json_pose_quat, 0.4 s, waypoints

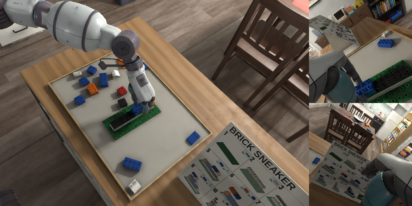R 669 -452 366, 0 0 -100, 100 0 0, 119, tips 21 -14 152, 30 130 154, 6 130 155. L 793 28 61, 1 -4 -100, -10 99 -4, 12, tips 21 -35 152, 23 -81 154, 9 -56 79. Base. Camera 505 -319 848, 37 36 -85, 82 -56 12
{"right": {"position": [0.669, -0.452, 0.366], "rotation": [0.001, 0.707, 0.707, 0.001], "gripper": 0.119, "thumb": [0.021, -0.014, 0.152], "index": [0.030, 0.130, 0.154], "middle": [0.006, 0.130, 0.155]}, "left": {"position": [0.793, 0.028, 0.061], "rotation": [0.005, -0.049, 0.999, -0.020], "gripper": 0.012, "thumb": [0.021, -0.035, 0.152], "index": [0.023, -0.081, 0.154], "middle": [0.009, -0.056, 0.079]}, "base": [0.000, 0.000, 0.000]}

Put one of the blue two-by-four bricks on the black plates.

{"right": {"position": [0.671, -0.452, 0.365], "rotation": [0.000, 0.707, 0.707, 0.000]}, "left": {"position": [0.794, 0.028, 0.059], "rotation": [0.002, -0.041, 0.999, -0.018], "gripper": 0.015, "thumb": [0.021, -0.033, 0.153], "index": [0.023, -0.082, 0.154]}, "base": [0.000, 0.000, -0.001]}
